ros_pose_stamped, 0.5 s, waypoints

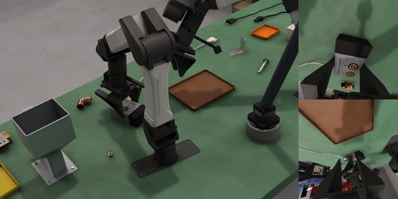R 296 113 108, 4 56 -83, -100 9 1, 45. L 294 310 33, 16 6 -99, -44 90 -1, 71. Camera -705 630 828, 75 -30 -59, -44 -89 -11
right_pose: {position: {x: 0.2961, y: 0.1133, z: 0.1083}, orientation: {x: -0.645, y: 0.706, z: 0.199, w: 0.213}}
right_gripper: {position: 0.0447}
left_pose: {position: {x: 0.2944, y: 0.3101, z: 0.0328}, orientation: {x: -0.225, y: 0.971, z: 0.014, w: 0.083}}
left_gripper: {position: 0.0709}

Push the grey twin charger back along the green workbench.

left_pose: {position: {x: 0.2969, y: 0.3284, z: 0.0322}, orientation: {x: -0.422, y: 0.902, z: 0.031, w: 0.084}}
left_gripper: {position: 0.0634}
